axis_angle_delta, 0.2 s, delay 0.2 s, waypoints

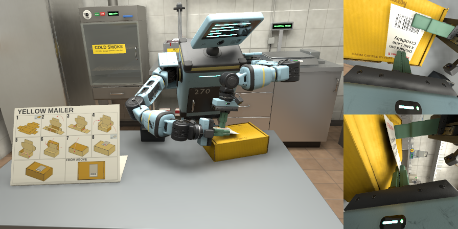R 561 -43 109, -9 98 -17, -23 15 96, 0. L 479 -37 108, 12 -14 -98, 13 -98 15, 0. Base. Camera 1484 -357 583, -92 8 -37, 10 99 -4

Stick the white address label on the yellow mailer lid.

right position: 0.2 0.0 -0.7; rotation: -0.74 0.34 -0.58 0.1; gripper: 0.0
left position: 0.1 -0.3 -1.7; rotation: -0.99 0.09 -0.05 0.5; gripper: 0.5
base: 0.0 -0.1 0.0
